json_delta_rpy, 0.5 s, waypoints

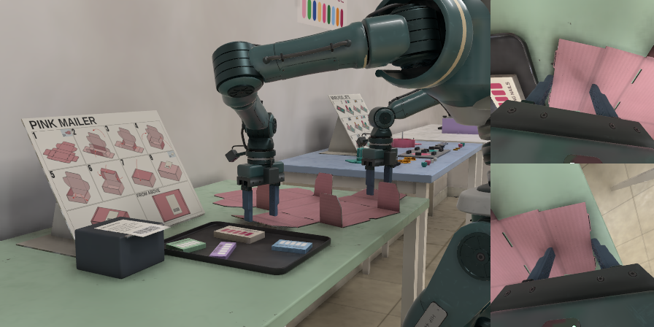R 434 -238 27, 0 1 -100, -1 -100 -1, 70. L 438 226 27, 0 -1 -100, 0 -100 1, 71. Base. Camera -504 1108 326, 74 -66 -14, -66 -75 -1

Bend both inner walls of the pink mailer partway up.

{"right": {"position": {"x": -0.9, "y": 25.2, "z": 25.9}, "rotation": {"roll": 0.4, "pitch": 0.1, "yaw": 0.3}, "grip": 0.60}, "left": {"position": {"x": -0.4, "y": -24.1, "z": 26.1}, "rotation": {"roll": -0.7, "pitch": 0.0, "yaw": -0.5}, "grip": 0.60}, "base": {"forward": -0.1, "left": 0.0, "turn_left": 0.0}}
